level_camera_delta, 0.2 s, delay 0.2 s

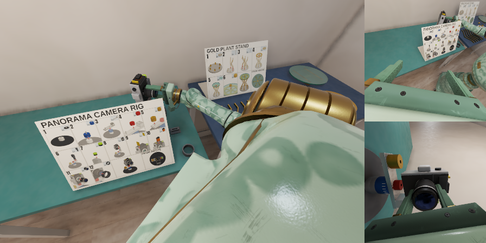R -154 437 548, -97 0 24, -5 -98 -22, 52. L -539 210 -72, 23 65 72, 94 2 -33, 110. Base. Head -54 50. Camera 620, 0 77 64, 100 0 0

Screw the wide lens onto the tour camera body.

R499499499415499521494 L500500500 B500500500
